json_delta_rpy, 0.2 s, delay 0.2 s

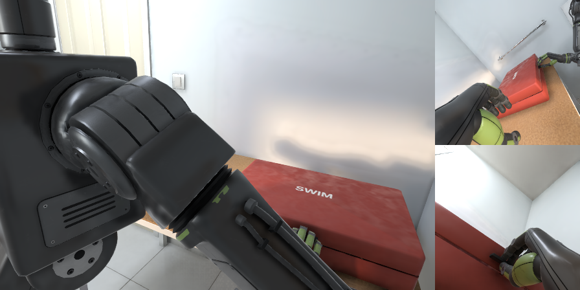R 455 -253 76, 97 24 -9, 9 1 100, 2, tips 16 42 123, 20 58 125, 4 59 125, -13 59 123, -27 56 109. L 372 224 201, 26 -39 -88, -47 75 -47, 42, tips 15 -18 124, 21 -75 125, 4 -75 125, -13 -76 122, -28 -77 110. Base. Camera -93 -436 501, 72 61 -33, 65 -76 4

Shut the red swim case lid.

{"right": {"position": {"x": -0.8, "y": -0.1, "z": 1.4}, "grip": 0.04, "thumb": {"thumb_x": -2.1, "thumb_y": -7.5, "thumb_z": 2.6}, "index": {"index_x": 0.0, "index_y": 6.6, "index_z": 1.8}, "middle": {"middle_x": -0.1, "middle_y": 3.2, "middle_z": 0.5}, "ring": {"ring_x": -0.3, "ring_y": 3.7, "ring_z": 0.7}, "little": {"little_x": 0.0, "little_y": 1.0, "little_z": 0.0}}, "left": {"position": {"x": 0.4, "y": -0.1, "z": -0.1}, "grip": 0.44}}
